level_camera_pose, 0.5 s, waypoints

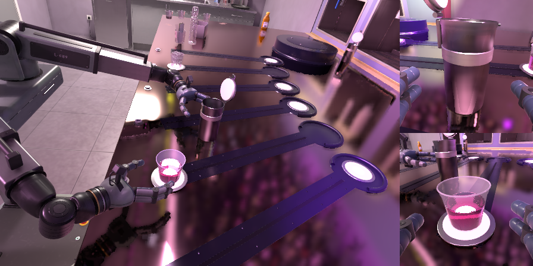R -66 491 463, 65 19 74, 75 0 -66, 105, tips 0 -61 146, 12 61 147, -12 61 147. L 65 475 810, 54 14 -83, -84 0 -54, 109, tips 0 63 146, 12 -63 147, -12 -63 147. Camera 555, 7 58 81, 99 -13 0
R484623366565519574575500434105t500500500i500500500m500500500 L516619452554514417416500446109t500500500i500500500m500500500

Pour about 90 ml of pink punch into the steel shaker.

R491627374565519573575500434092t500505500i500492500m500492500 L522623444554514417416500446096t500495499i500508500m500508500
